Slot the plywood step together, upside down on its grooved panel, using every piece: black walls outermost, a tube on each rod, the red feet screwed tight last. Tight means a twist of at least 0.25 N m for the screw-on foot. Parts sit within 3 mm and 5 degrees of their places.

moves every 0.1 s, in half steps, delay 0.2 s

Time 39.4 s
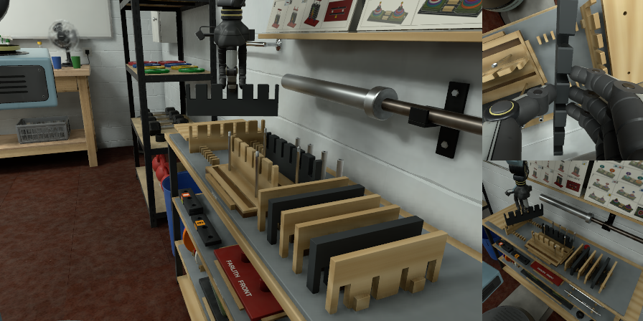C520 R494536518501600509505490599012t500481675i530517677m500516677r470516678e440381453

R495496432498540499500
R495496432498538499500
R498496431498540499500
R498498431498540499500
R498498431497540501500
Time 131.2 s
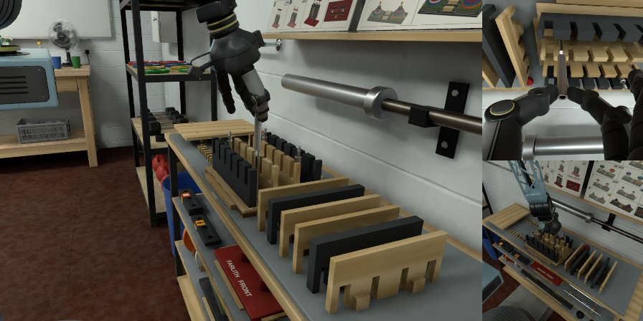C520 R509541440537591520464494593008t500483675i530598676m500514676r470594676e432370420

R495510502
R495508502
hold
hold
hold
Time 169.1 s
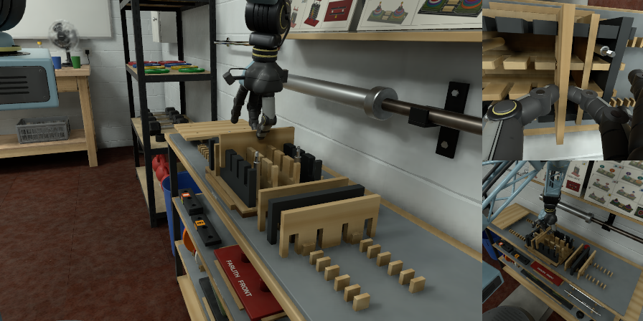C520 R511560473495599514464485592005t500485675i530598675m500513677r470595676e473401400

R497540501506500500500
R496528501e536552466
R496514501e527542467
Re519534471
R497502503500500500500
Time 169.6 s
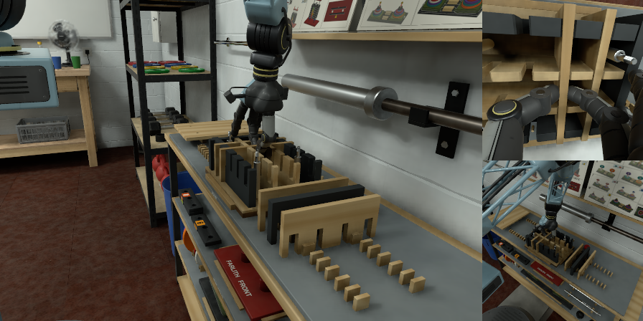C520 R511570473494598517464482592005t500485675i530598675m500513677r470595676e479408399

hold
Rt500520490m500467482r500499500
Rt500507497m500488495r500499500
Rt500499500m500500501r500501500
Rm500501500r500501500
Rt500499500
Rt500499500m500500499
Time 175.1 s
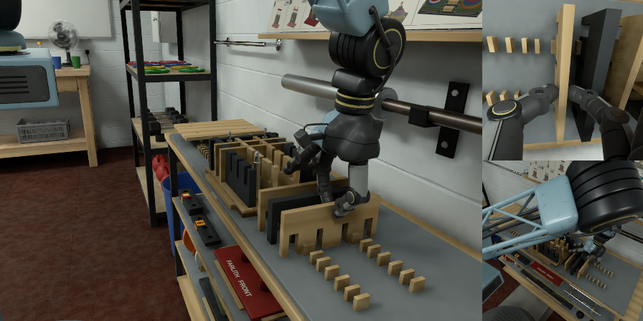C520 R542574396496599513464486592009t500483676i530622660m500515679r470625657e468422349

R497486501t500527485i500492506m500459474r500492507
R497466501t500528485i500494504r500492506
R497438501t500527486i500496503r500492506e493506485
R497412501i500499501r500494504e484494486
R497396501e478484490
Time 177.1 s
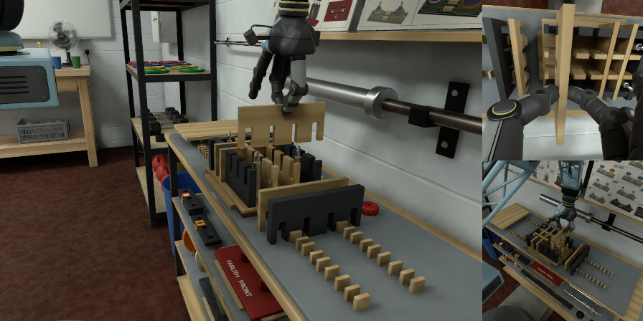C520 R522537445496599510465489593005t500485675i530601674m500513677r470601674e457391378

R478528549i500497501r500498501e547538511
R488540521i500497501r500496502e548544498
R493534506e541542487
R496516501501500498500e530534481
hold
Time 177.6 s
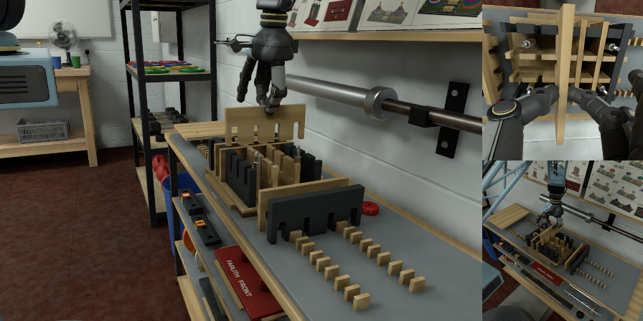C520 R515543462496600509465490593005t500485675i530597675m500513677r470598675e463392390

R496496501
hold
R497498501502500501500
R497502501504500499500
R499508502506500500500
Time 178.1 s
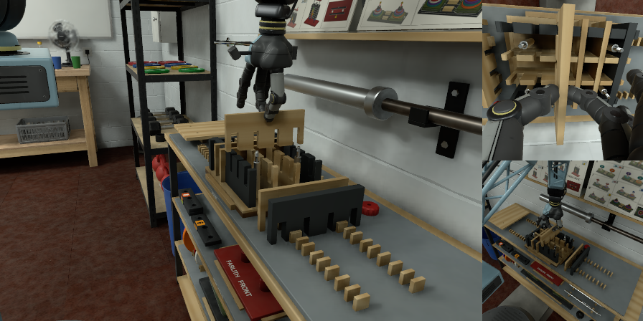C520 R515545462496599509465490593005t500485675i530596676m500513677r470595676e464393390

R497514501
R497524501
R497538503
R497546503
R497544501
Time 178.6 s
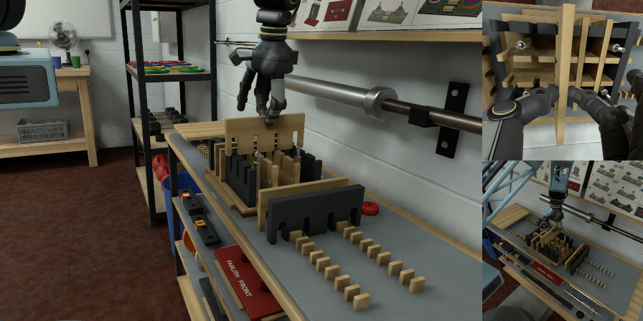C520 R515549462496599513465487593005t500485675i530596676m500513677r470595676e466396388

R497538501
R497536503502500501500
R497538501504500501500
R498544499508500501500
R497542501508500501500
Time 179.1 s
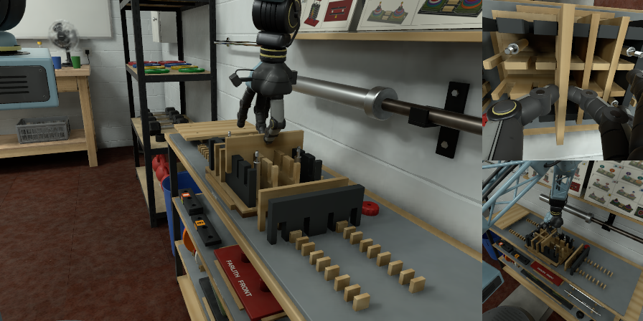C520 R515560462495599513465486593005t500485675i530596676m500513677r470595676e472402391

R497534501
R497522503
R495510502
hold
hold
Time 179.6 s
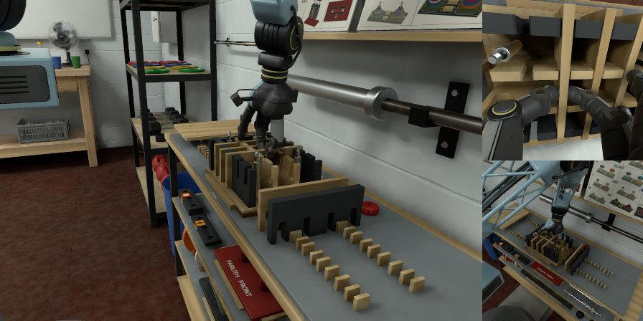C520 R516570462494598517465482592005t500485675i530596676m500513677r470595676e478409390

Rt500520490i500499500m500467482
Rt500507497m500488495
Rt500499500i500501500m500500501
R497500501i500501500m500501500
Rt500499500
Rm500500499
Rt500497500m500502499
Rt500496500
Rm500502500
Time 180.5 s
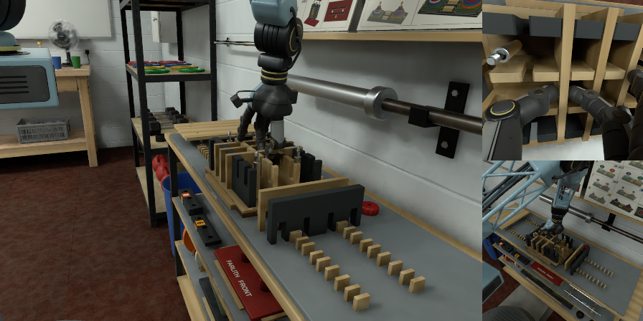C520 R516570462494598518465482592010t500483675i530596676m500516678r470595676e478409390

Rt500499500m500501500
Rt500501500
R497498501
R497494501
R497476501
R496454501i500505498m500501500r500505497e495510456
R498430493t500498500i500516491r500517491e483498443
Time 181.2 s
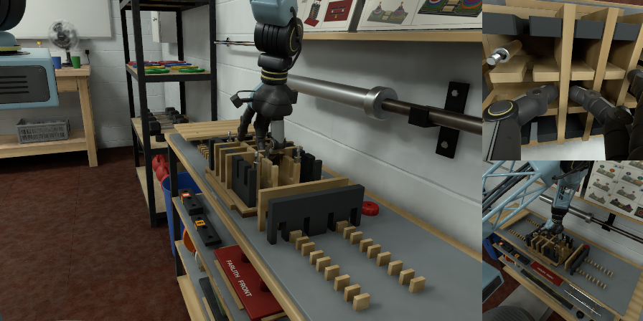C520 R516570462494598518465482592014t500481675i530596676m500518677r470595676e478409390

R506420477t500496501i500517490m500503501r500517491e475494435
R522438446t500495501i500519487m500504501r500516490
R535470415501500503500i500514489r500513491
R543492394i500510492m500502500r500511491
R544498391i500506495r500509493
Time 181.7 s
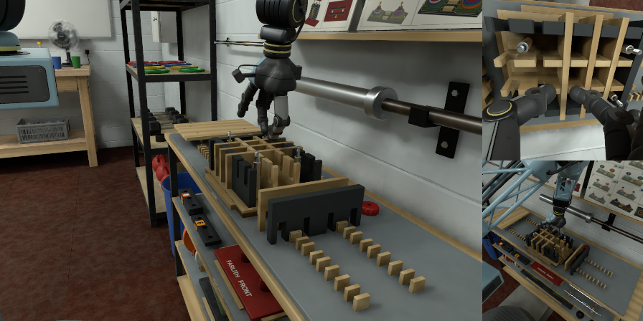C520 R518555457495598517465482592019t500478675i530614666m500520678r470612667e469402381

R542498392
R541498394e500556413
R540498391r500501499
R541504394500500500500
R536524407
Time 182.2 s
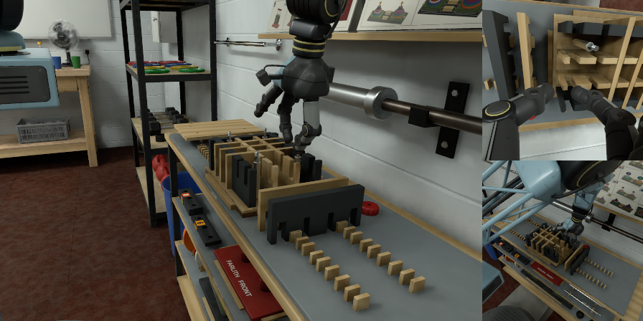C520 R529554429493598518465481592023t500476676i530624657m500522678r470624657e464406361

R529544426
R518552457
R506548483
R498528499
hold
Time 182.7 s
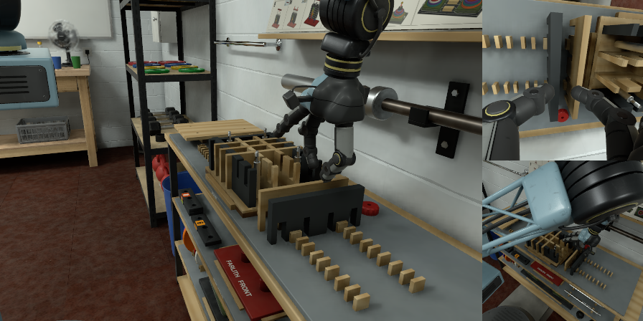C520 R538562408493598519465480591023t500476676i530624657m500522678r470625657e464416349

hold
hold
hold
hold
R499498504
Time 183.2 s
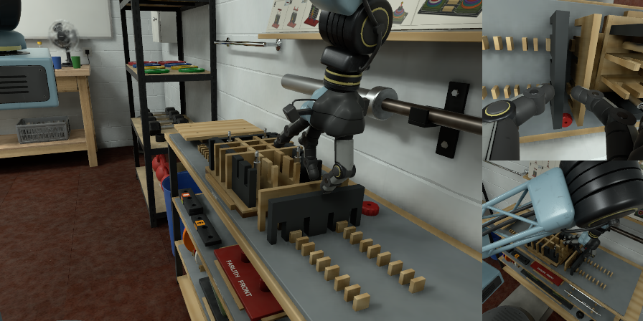C520 R538566407493598518465480592023t500476676i530624657m500522678r470625657e465418349

R498498506500498500500
hold
R497496501
hold
R496506501
R496522499500502500500
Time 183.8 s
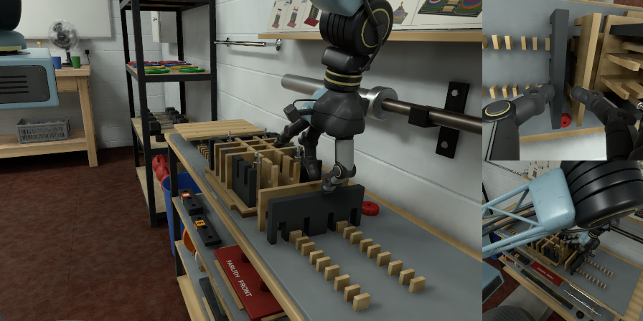C520 R538566408493598518464480591023t500476676i530624657m500522678r470625657e466418349

R496534499
R498536499e528564481
R497526501e526558482
R497512501e520546486
R497498501501500498500e516534491
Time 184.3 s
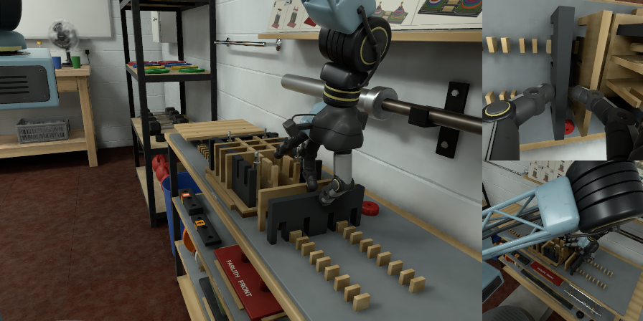C520 R538573407493598519465480592023t500476676i530624657m500522678r470625657e468422349

hold
Rt500503500m500497500
Rt500505500m500495500
Rm500495500
Rt500505500m500495500
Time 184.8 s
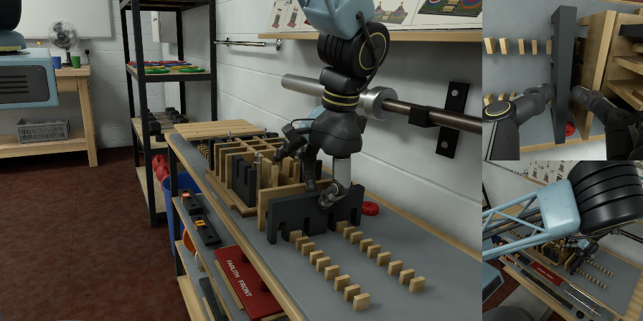C520 R538574407493598519465480591022t500476676i530624657m500522678r470625657e469423348

Rt500504498m500493497r500499501
Rt500515494i500495504m500476489r500495504
R497498501t500525488i500493506m500462479r500493506
Rt500528485i500492506m500459475r500493506
R497486501t500529486i500492506m500459476r500492506
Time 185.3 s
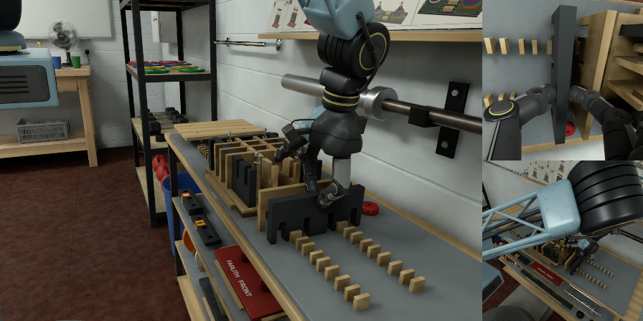C520 R538574407493598519465480591013t500481675i530622659m500516677r470622659e468423348

R497466501t500528486i500492506r500492506
R497438501i500492505r500492506
R497414503i500492505r500492505
R497394503i500492505r500492505
R497384501i500492505r500493504e473480488
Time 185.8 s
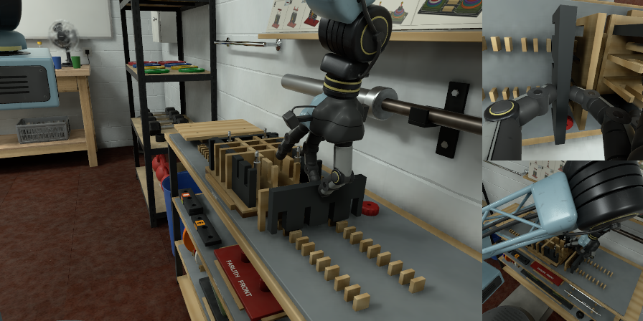C520 R538566407493598519465480591011t500482675i530609668m500516677r470611668e466420349

R494386511i500492505r500493504e475480493
R486394527500500500500i500492504r500494503e483478505
R476422555498500499500e498480523
R463458584494500498500r500496502e519488541
R453486604494500498500i500497501r500496501
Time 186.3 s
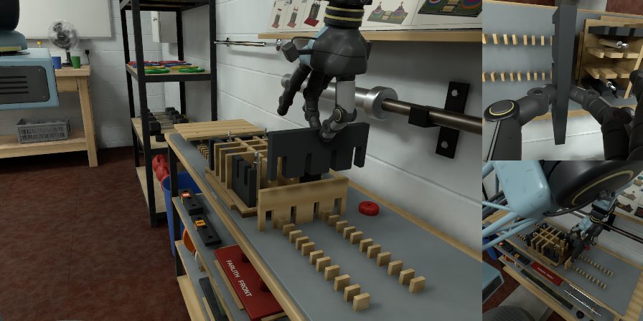C520 R536539410494598518465481592011t500482675i530598675m500516677r470600674e454405350

R451496610494500498500
R454502596494500498500
R463514578
R475528551498500499500
R487538523
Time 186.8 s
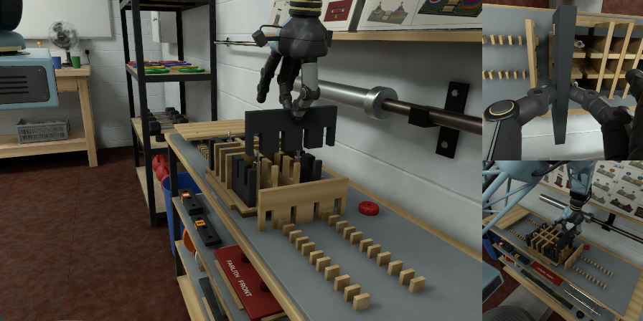C520 R526537435496599513465486593011t500482675i530594676m500516677r470595676e455395367

R493532506
R497516501
hold
hold
hold
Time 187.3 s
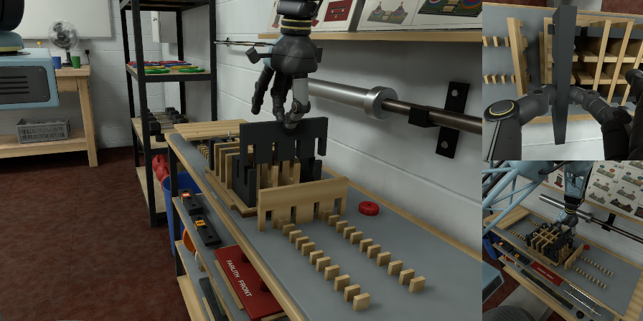C520 R524545439496599513465487593011t500482675i530594676m500516677r470595675e460397372

R496496501
hold
R496496499
R496496499
hold
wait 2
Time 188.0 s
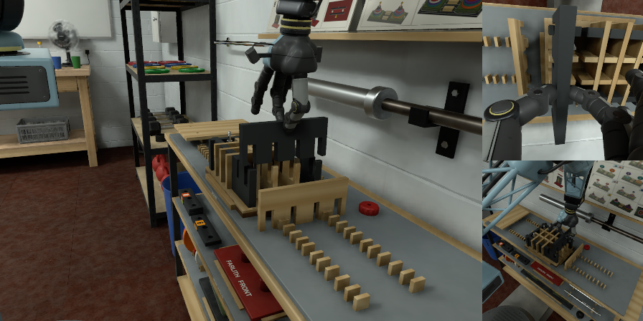C520 R524545439496599513465487593011t500482675i530594676m500516677r470595675e460397372

R497498503502500501500
R498502506504500501500
R499510504506500502500
R497516503
R497530501502500501500e539554474
R497540503e544558478
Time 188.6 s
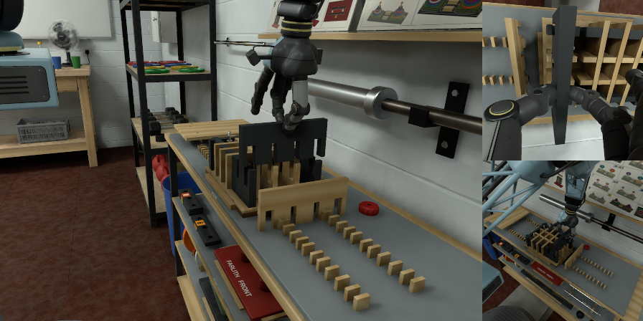C520 R524546439495599515465484592011t500482675i530594676m500516677r470595675e461398370

R497544501
R497542501
R497538501
R497536501
R496538501
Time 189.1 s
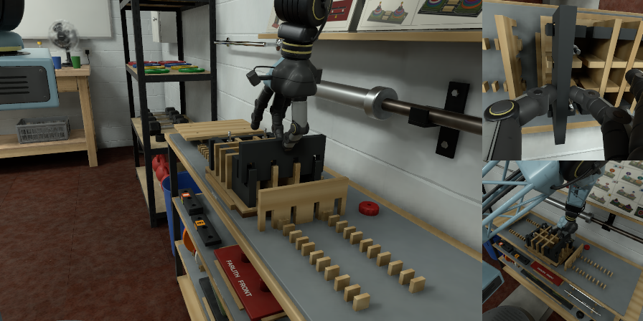C520 R524557439494599516465483592011t500482675i530594676m500516677r470595675e467405370

R497542501503500499500
R497538501
R497528501
R497514501
hold
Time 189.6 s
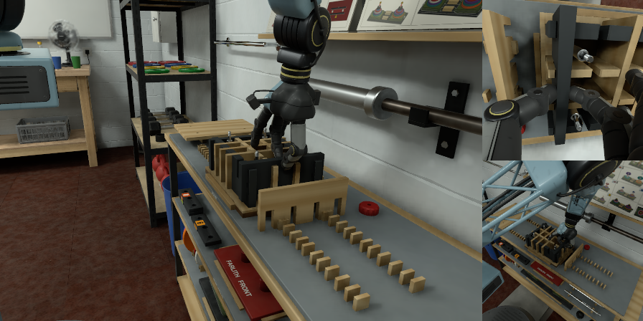C520 R524568439494598517465482592011t500482675i530594676m500516677r470595675e473411371

hold
Rt500514494m500478490
Rt500499500m500499500
Rm500500501
Rt500499500m500500499
R497498503m500500499
Rt500499500i500502499m500500499r500502499
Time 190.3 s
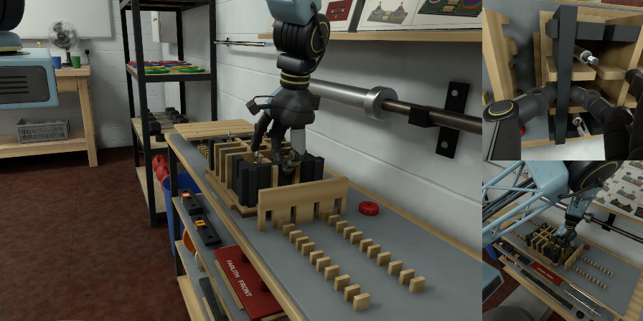C520 R524569439494598517465482592015t500480675i530594676m500518678r470595675e474412371

Rt500496500m500502500
R497498501t500496500m500503500
Rm500502500
Ri500512494r500512494
Ri500517491m500501500r500515491
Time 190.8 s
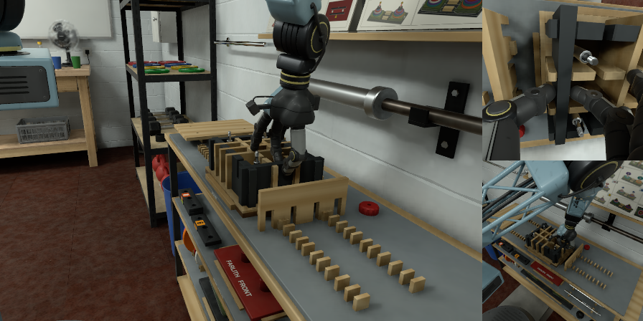C520 R524570439494598517465482592020t500477675i530596676m500521678r470597675e474412371

R497496501i500517490r500520487
R497484501t500499501i500516489r500517489
R497466501i500513490r500512492
R499442497r500506495
R502422488i500505496m500501500r500503498
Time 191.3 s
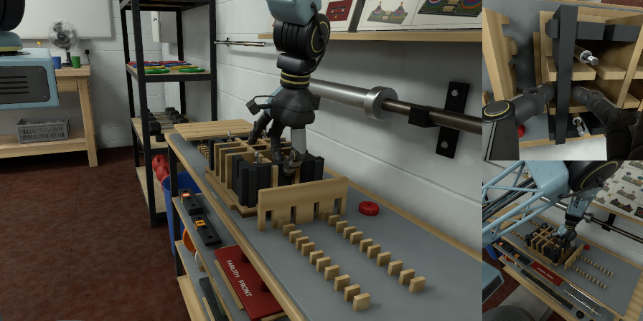C520 R524569439494598517465482592023t500476675i530615665m500522678r470617663e473411371

R514426462t500503500m500498501e475508440
R531456428501500503500t500504499m500496499r500501499e485536418
R539498410503500503500t500513495i500497502m500481493r500495504
R537534416t500502500i500500499m500498500r500501500
R525552443502500501500t500506499i500499500m500492498r500499501
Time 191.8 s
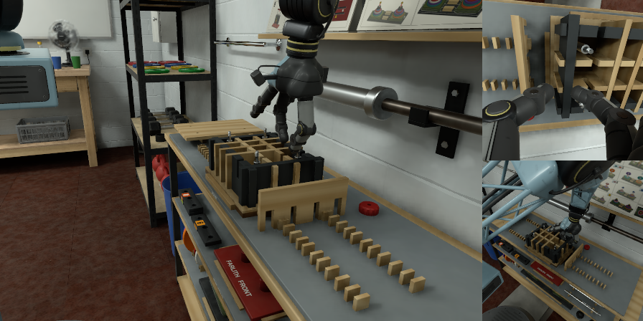C520 R527554432494598517465482592021t500477676i530625657m500521678r470624657e464405363

R512554473t500496502i500503498m500508504r500503498
R500540489
hold
R496500499
hold
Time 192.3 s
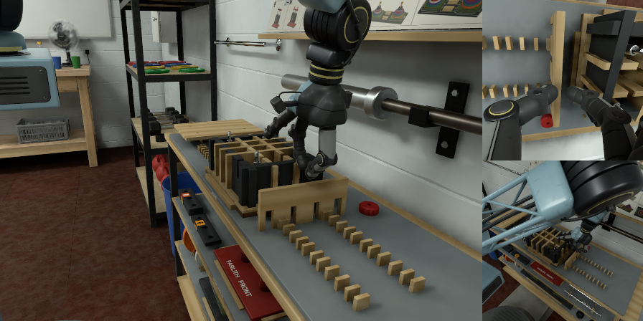C520 R533565419493598519465480591012t500481675i530625657m500516677r470624657e467415355

hold
R499498502
R499498504
R500498506
hold
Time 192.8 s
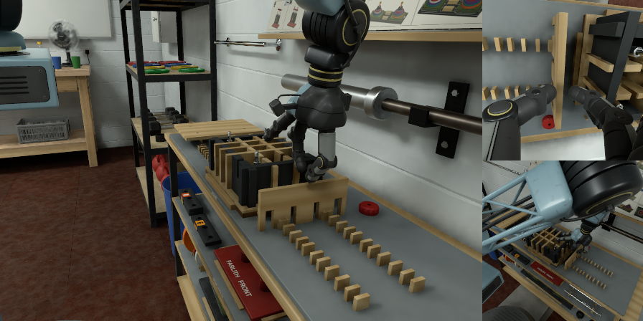C520 R533565418493598519465480592017t500479675i530625657m500519678r470625657e467415355

hold
R499498502
hold
R497500501
R497512501
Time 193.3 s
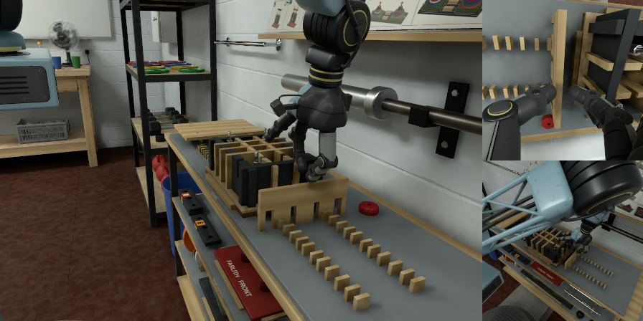C520 R534565419493598519465480592017t500479675i530625657m500519678r470625657e467416355

R497530503
R497538503
R497534501500498500500
R496520501
R497506501
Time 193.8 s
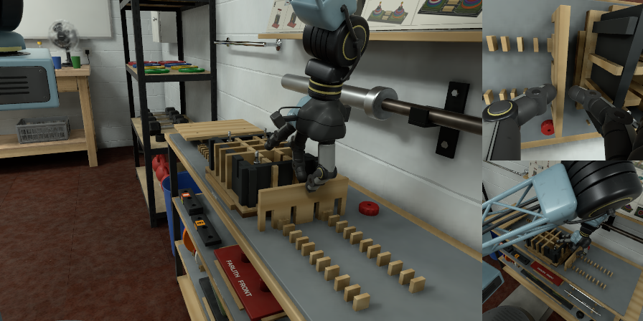C520 R534572419493598519465480591017t500479675i530625657m500519678r470625657e470419356

hold
Rt500500501m500498500
Rt500504501m500495500
hold
Rt500506500m500494500
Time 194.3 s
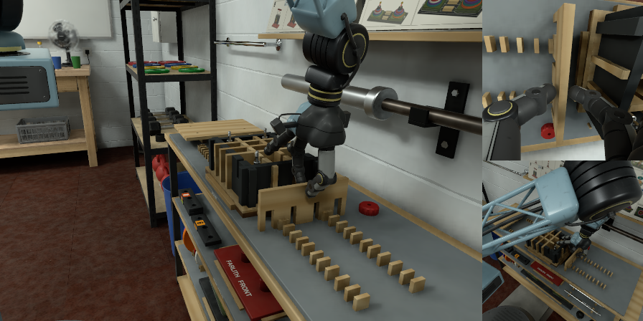C520 R534574419493598519464480591016t500479676i530625657m500518678r470625657e472421356

Rt500506500m500498500
Rt500510496i500498502m500485494r500499501
Rt500520490i500495504m500469483r500495504
Rt500528483i500492507m500456471r500491507
R497494503t500527484i500492506m500457472r500492506
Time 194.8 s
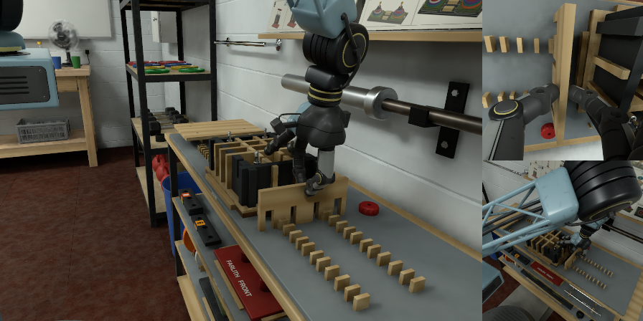C520 R534574419493598519464480591007t500484676i530624658m500514679r470624658e472421356

R497478503t500528485i500492506m500456473r500492506
R497458503i500492506m500457473r500492505e497516478
R497428501i500492505r500492505
R496406499i500492505r500492505
R497388501i500492505r500492505
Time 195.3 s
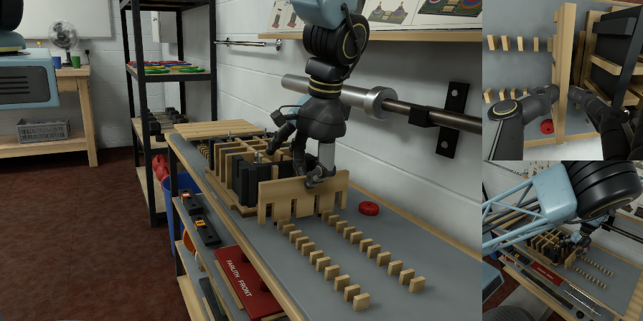C520 R534569419493598519464480591005t500485675i530612667m500513678r470611667e470419356

R497384503i500492505r500492505
R491390518i500493504r500492504e475478493
R483404536500500500500i500496502r500493504e483482505
R469438567496500499500e505486527
R458472593494502498500i500498501r500496502e525492548
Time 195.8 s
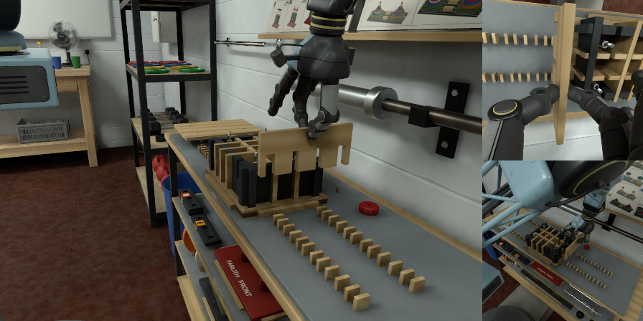C520 R533542421494598519464480591005t500485675i530600674m500513678r470599674e457404356

R451494610494500498500
R450500607494500498500
R456506591494500498500
R468518569
R481534540498500499500
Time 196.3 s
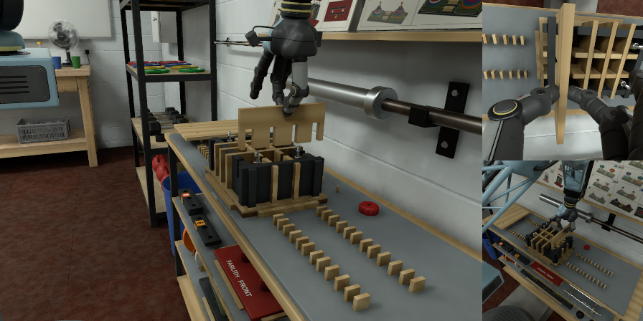C520 R523537444495599514464485592005t500485675i530598675m500513678r470594677e457394371

R492540516
R497528503
hold
R496496501
hold
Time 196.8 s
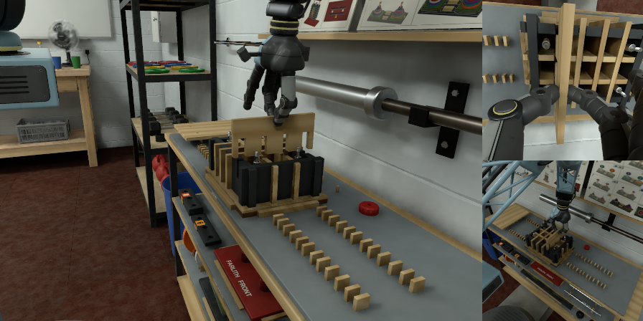C520 R520545451496599512464487593005t500485675i530598675m500513678r470594677e462395380

hold
hold
R496496499
hold
R496496501
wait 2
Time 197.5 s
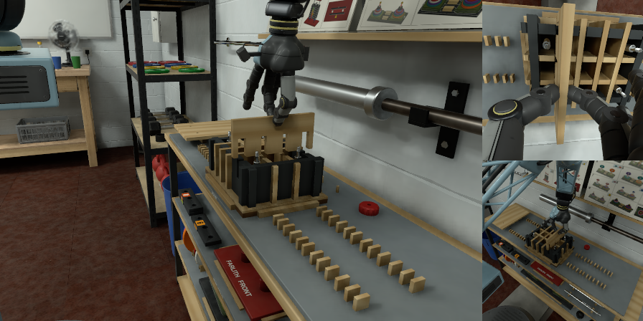C520 R520545451496599512464487592005t500485675i530598675m500513678r470594677e462395380

R499508502
R499518504499500502500
R499532504e545556476
R499538504e546558479
R499544502e546556485
R497546501e544552490
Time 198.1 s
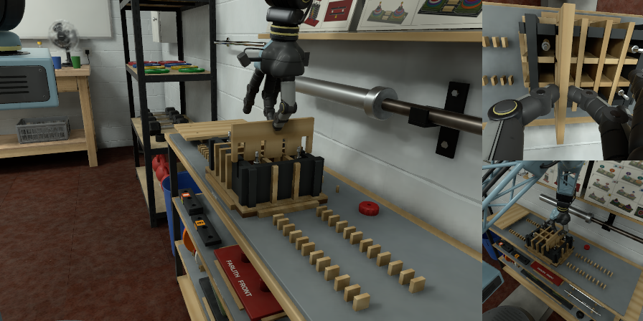C520 R520549451495599512465487593005t500485675i530598675m500513678r470594677e465398380

R497542501503500499500e540552485
R496538501
R498540499506500502500
R497546501506500502500
R497542501506500502500
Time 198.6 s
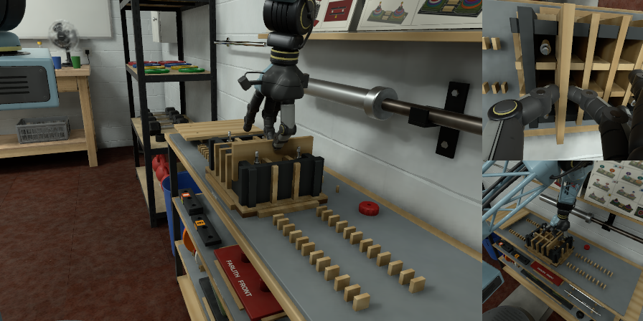C520 R520560451494599513464486592005t500485675i530598675m500513678r470594677e472405381

R495530502t500527486i500499500m500456472
R495516502
hold
Ri500498501
hold
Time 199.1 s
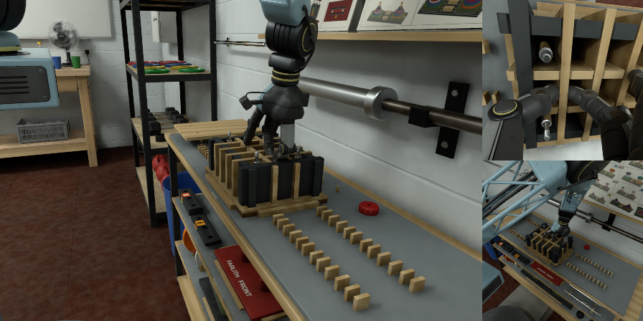C520 R520569451493598516465482592005t500486675i530597676m500514678r470594677e477411380

Rt500520491m500465481
Rt500507497i500501500m500487495
Rt500499500i500502499m500499500
R497500503m500501500
Rt500499500
Rt500499500
Rt500497500m500502499
Rt500495500m500503499
